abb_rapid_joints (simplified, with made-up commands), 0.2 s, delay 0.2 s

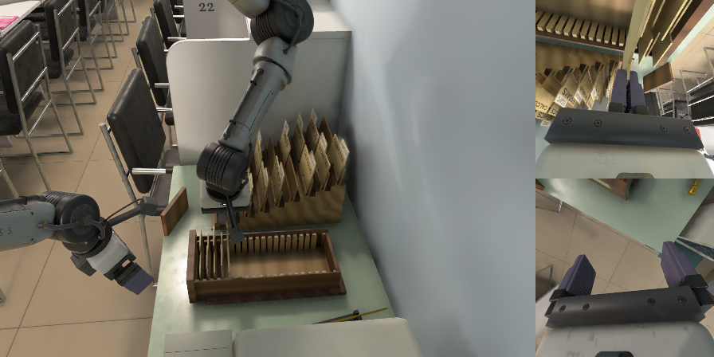R joints 56 17 -126 100 30 -39 30, 275 11 197, 2 39 -92, 100 -5 0, 94. L joints 35 42 -92 99 48 -77 29, 271 243 172, -24 20 -95, -62 -78 0, 3. Torso joints 682. Base. Camera 800 -163 780, -56 56 -61, 70 71 1
T_ROB_R: MoveAbsJ [56.5,16.7,-125.6,100.2,30.3,-38.5,29.6], v10, fine, tool0;
T_ROB_R: g_MoveTo 94.0;
T_ROB_L: MoveAbsJ [34.5,42.3,-92.4,98.7,48.2,-77.2,29.3], v10, fine, tool0;
T_ROB_L: g_MoveTo 2.7;
Set_torso [682.2];
Set_base [0.0,0.0,0.0];

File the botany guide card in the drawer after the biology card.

T_ROB_L: MoveAbsJ [33.9,41.5,-92.4,96.9,47.8,-76.1,28.7], v40, fine, tool0;
T_ROB_L: g_MoveTo 0.0;
Set_base [0.0,-0.1,0.0];
